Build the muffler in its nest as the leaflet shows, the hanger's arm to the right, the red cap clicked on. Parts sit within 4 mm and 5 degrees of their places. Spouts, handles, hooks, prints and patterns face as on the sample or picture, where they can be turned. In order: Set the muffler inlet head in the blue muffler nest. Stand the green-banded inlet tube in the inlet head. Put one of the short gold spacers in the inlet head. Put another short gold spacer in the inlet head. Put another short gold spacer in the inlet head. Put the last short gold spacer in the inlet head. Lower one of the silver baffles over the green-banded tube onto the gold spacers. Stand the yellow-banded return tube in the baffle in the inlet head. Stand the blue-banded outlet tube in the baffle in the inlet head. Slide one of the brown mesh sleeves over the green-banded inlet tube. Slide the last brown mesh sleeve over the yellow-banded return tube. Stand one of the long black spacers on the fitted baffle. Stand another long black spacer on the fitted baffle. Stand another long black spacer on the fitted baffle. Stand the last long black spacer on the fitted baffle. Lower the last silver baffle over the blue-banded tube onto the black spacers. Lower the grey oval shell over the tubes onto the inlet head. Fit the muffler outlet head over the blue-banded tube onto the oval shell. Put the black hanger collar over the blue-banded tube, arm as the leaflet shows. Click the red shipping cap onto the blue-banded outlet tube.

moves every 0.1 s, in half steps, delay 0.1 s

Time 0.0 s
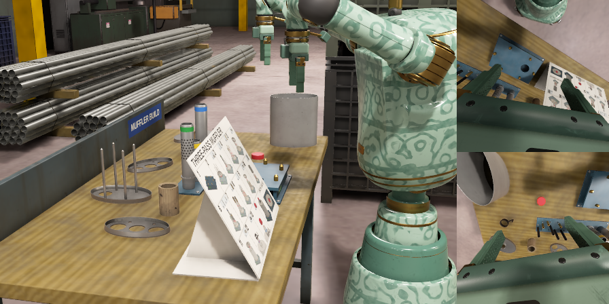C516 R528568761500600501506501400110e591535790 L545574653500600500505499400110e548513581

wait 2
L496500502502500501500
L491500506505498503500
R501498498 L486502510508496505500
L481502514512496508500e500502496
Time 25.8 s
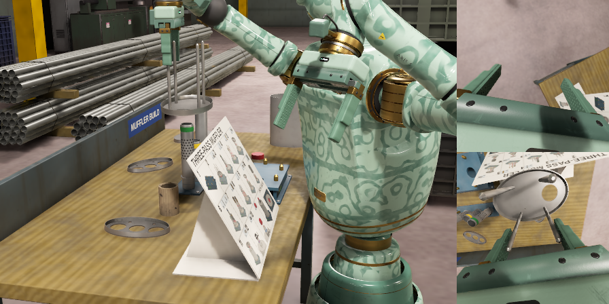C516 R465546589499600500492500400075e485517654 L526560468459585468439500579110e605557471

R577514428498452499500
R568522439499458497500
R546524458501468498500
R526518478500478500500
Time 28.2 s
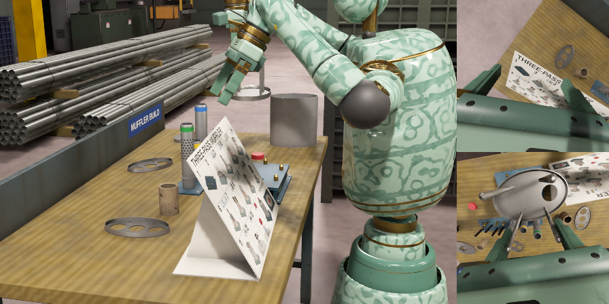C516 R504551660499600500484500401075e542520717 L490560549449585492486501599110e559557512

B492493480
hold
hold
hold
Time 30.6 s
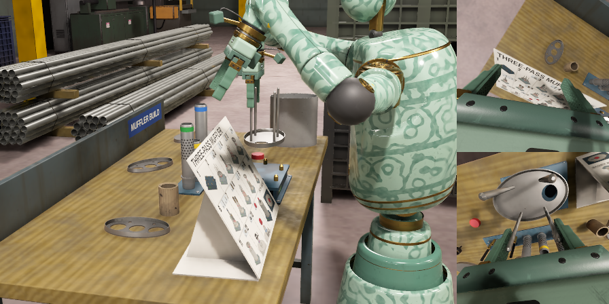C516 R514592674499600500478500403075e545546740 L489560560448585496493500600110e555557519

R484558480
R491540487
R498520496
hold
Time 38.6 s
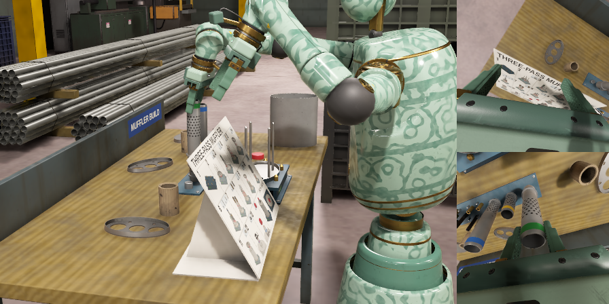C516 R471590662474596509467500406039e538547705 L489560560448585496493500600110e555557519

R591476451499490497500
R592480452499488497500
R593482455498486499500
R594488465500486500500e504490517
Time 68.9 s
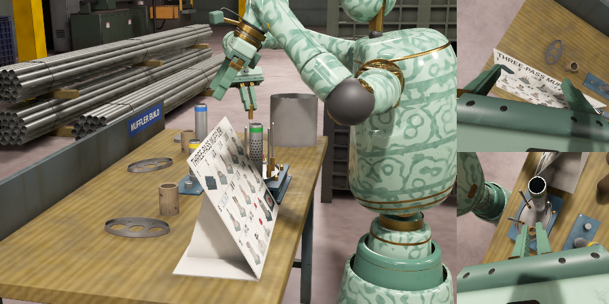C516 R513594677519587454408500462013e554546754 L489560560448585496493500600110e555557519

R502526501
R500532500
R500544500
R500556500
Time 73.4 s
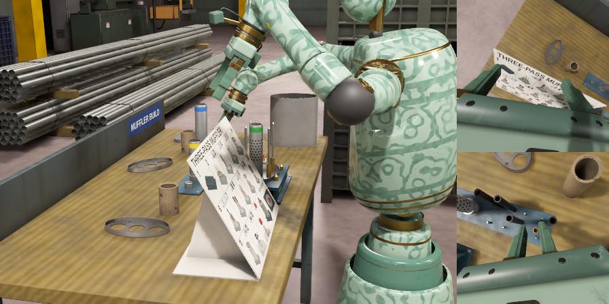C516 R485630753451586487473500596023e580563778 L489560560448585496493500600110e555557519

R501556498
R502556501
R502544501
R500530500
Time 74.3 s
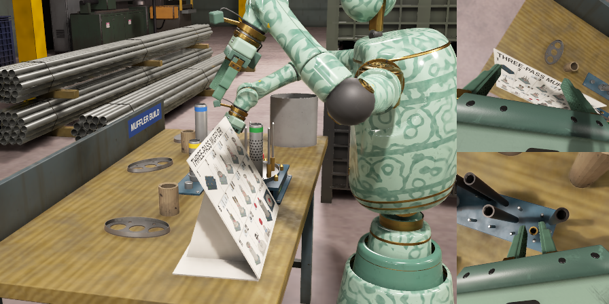C516 R485645752451587488473499596023e578570776 L489560560448585496493500600110e555557519

hold
hold
hold
R502490501
R502472501
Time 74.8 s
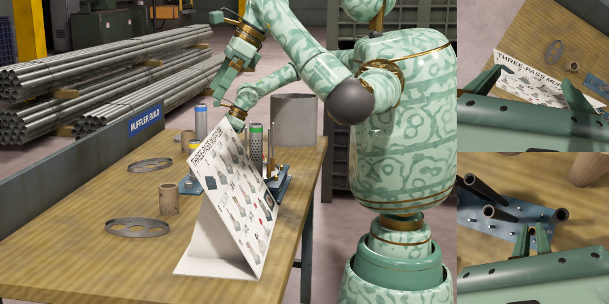C516 R485645752451587488473499596013e578570776 L489560560448585496493500600110e555557519

R503454495500494500500
R505444484500482500500
R513436468500466500500
R522426447500450500500
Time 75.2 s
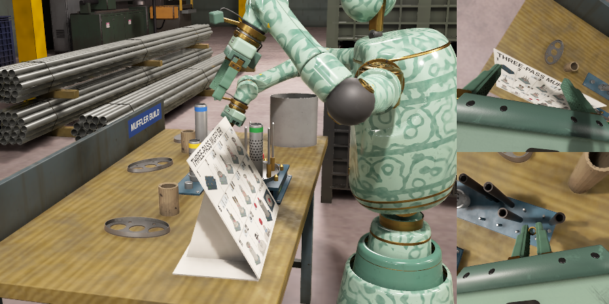C516 R486637751452587485468499595013e579567778 L489560560448585496493500600110e555557519

R528418430500440500500
R531420422500438500500
R530422420500438500500e490464494
R531424418498438499500
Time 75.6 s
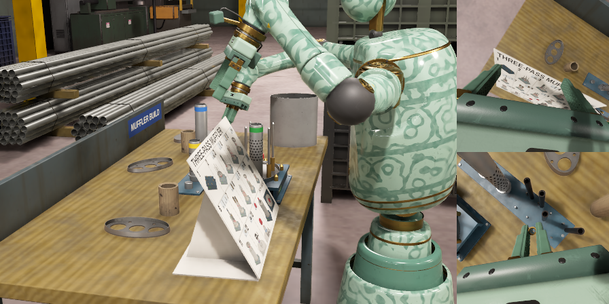C516 R491621738462587468434498575013e581561778 L489560560448585496493500600110e555557519

R529428414499438497500
R527432410498436499500
R523438405498436499500
R518442405500436500500
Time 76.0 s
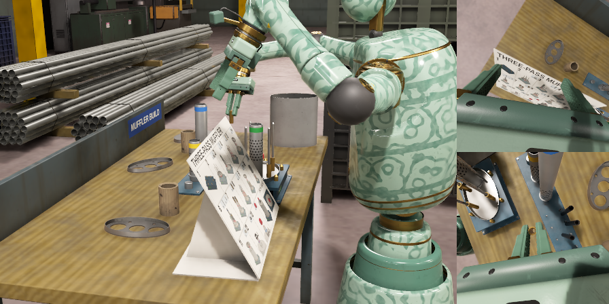C516 R498605720480587455407499537013e575554775 L489560560448585496493500600110e555557519

R518440405500436500500
R519438408498438499500
R521442409498438499500
R522450407500438500500
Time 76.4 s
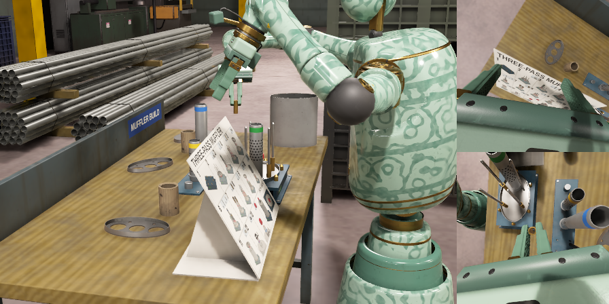C516 R502593700503587451400499492013e562547764 L489560560448585496493500600110e555557519

R520464401500436500500
R521482400500436500500
R520502399498436499500
R519518403497438501500
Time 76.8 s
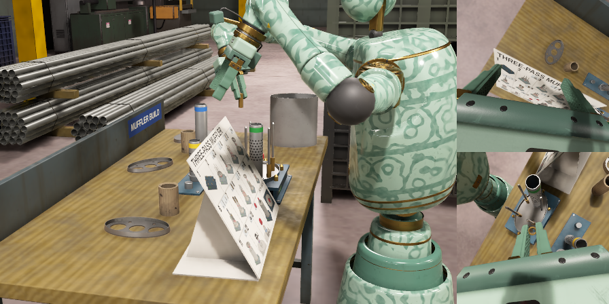C516 R506585679526587458415500447013e550542746 L489560560448585496493501600110e555557519

R516526420499444502500
R511528445499456502500
R507522471500472500500
R504510491
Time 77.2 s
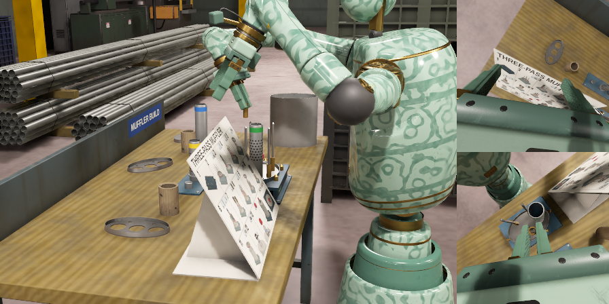C516 R509590662540587472443500418013e541543727 L489560560448585496493500600110e555557519

hold
hold
hold
hold
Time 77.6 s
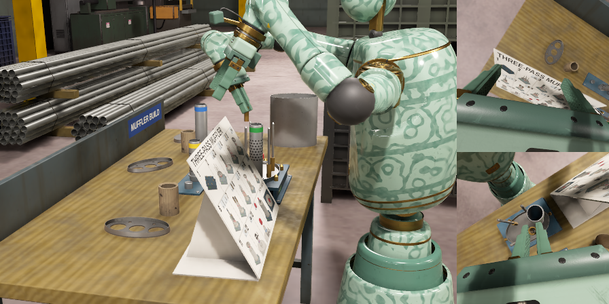C516 R510592661542587474447500415013e540543724 L489560560448585496493500600110e555557519

hold
hold
R499498502
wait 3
R502510501
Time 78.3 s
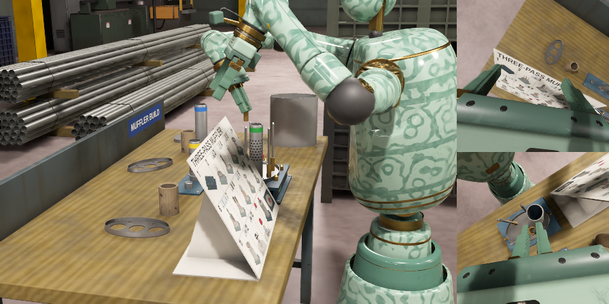C516 R509591661542587474447500415013e540543724 L489560560448585496493500600110e555557519

R502520501
R500522500
R500522500499498502500
R500526500
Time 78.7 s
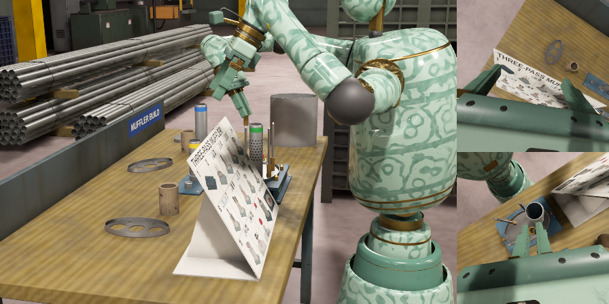C516 R509595661542587474447500415013e540545725 L489560560448585496493500600110e555557519

R502530501500500500500
R502542501
R503556499e496526502
R501560498
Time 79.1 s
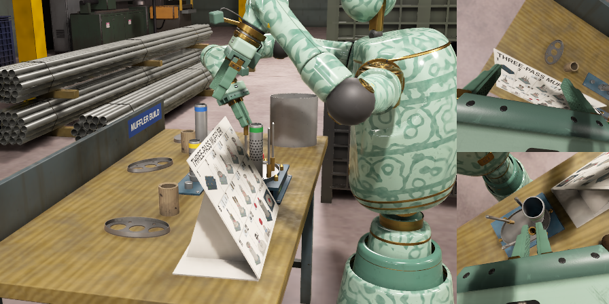C516 R509604661542587474448499415013e539549725 L489560560448585496493500600110e555557519

R500562500
R500562500
R502562501
R502562501
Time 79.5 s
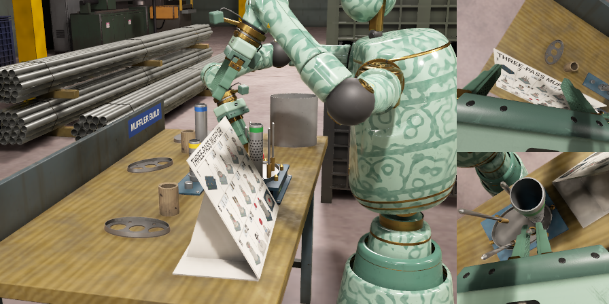C516 R509617661542587474448499415013e538556725 L489560560448585496493500600110e555557519

R500560500
R500556500
R500550500
R503538499
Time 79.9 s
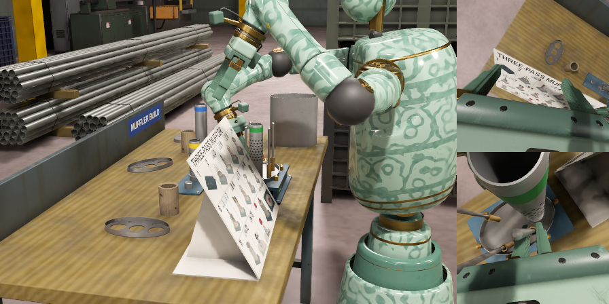C516 R509630661542587474448499415013e538564724 L489560560448585496493500600110e555557519

R503522499
R500510500
R500502500
hold
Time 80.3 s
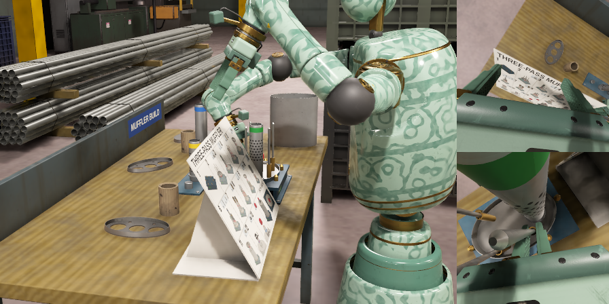C516 R509634661542587474448499415013e538567723 L489560560448585496493500600110e555557519

hold
R502502501500500500507
hold
hold
R500498500
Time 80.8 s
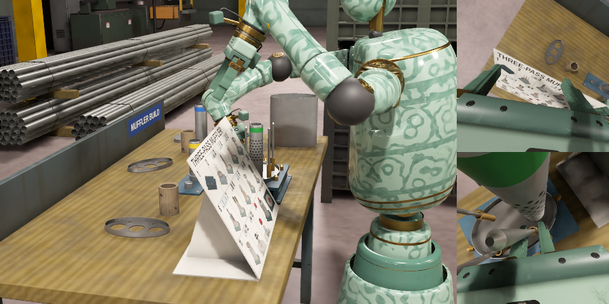C516 R509635661542587474448499415020e538568723 L489560560448585496493500600110e555557519

R492492505
R477484514
R466472523502508501500
R462462526502522504500
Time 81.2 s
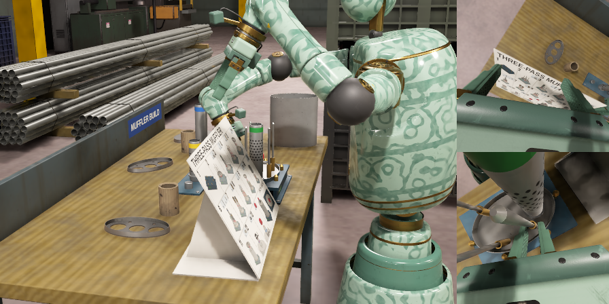C516 R506633663542587474447499415020e538567722 L489560560448585496493500600110e555557519

R466448528507540504500
R469430530511558505500
R472418532513568506500
R477410533514570504500
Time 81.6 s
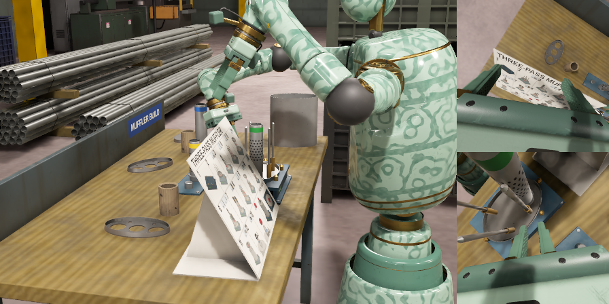C516 R498620669528590467422502437020e539560729 L489560560448585496493500600110e555557519

R477408535513570501500
R479408536514570500500
R481410538515570498500
R482414539515570495500
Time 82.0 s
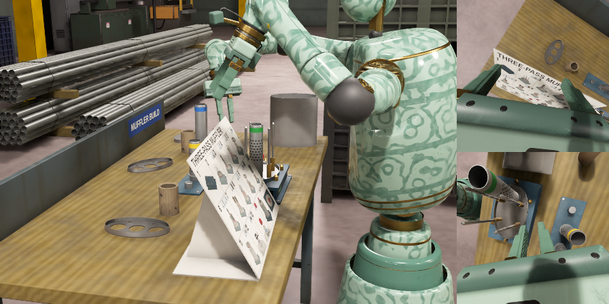C516 R494601677509594467401504485020e545548740 L489560560448585496493500600110e555557519

R481420545515568491500
R480426554516568489500
R478438560515568488500
R478456567514568485500
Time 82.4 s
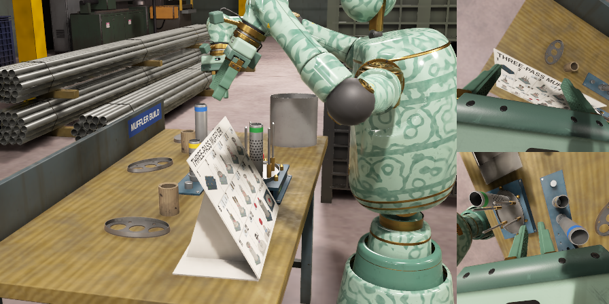C516 R489584687500597475407509536020e549536742 L489560560448585496493500600110e555557519

R480478568515568481500
R482504562512566477500
R488520549511556479500
R494526532508542484500
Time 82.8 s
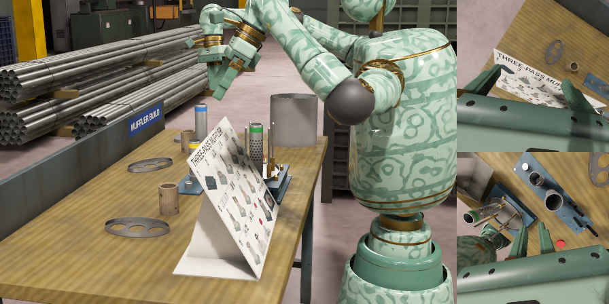C516 R485581701504599483438515577020e550532739 L489560560448585496493500600110e555557519

R498522515504526491500
R501510506500510496500
hold
hold
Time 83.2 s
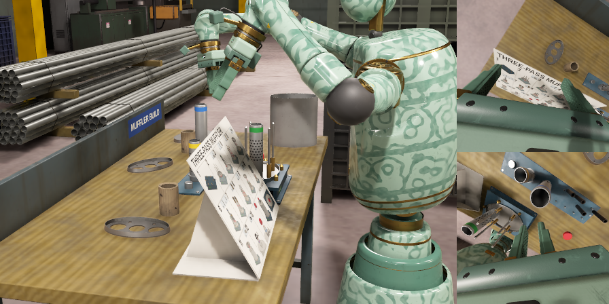C516 R484585704508599485452517586020e548534738 L489560560448585496493500600110e555557519

hold
B501500502
B502499510
B505498521
B507497532
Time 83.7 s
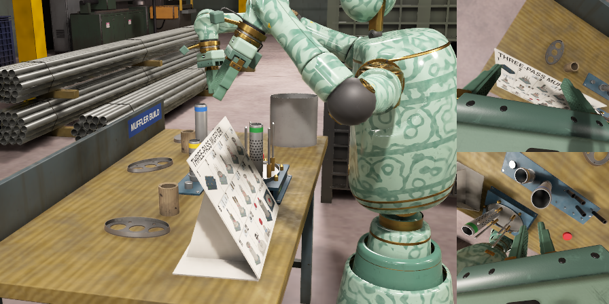C516 R483585703508599485451517585020e547534737 L489560559448585495492500600110e556557518

B510496542
B512495552
B514494560
B516494567
